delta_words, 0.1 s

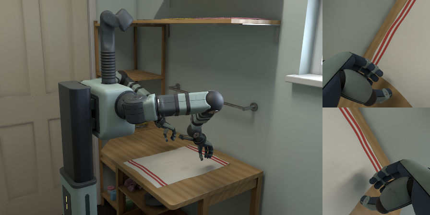R 230 650 1499, 6 100 1, 67 -5 74, 25, tips 13 21 105, 18 58 105, 4 58 105, -11 58 102. L 60 645 1742, 5 100 4, -93 5 -37, 25, tips 12 -21 105, 18 -58 106, 3 -58 105, -10 -58 102. Base. Camera 726, 0 25 97, 100 -1 0

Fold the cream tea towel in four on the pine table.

R right 27 down 1 away 17 cw 1 close 1t500500500i500501500m500500500r500500500 L right 25 away 17 ccw 1 close 1t500499500i500500500m500500500r500500500 B500500500
